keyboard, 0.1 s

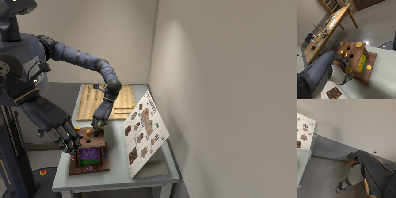R -211 400 418, 0 100 0, 96 0 -27, 96, tips 15 -12 123, 21 106 124, 4 106 125, -13 107 122, -28 104 102. L -179 648 794, 0 100 1, 41 -1 91, 26, tips 17 -27 124, 23 -66 125, 6 -68 125, -10 -40 57, -21 -41 52. Base. Camera 817, 6 50 86, 99 -11 0

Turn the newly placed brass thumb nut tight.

L> a1 q10 thumb -1 2 0 ring 0 0 2 little 0 0 2
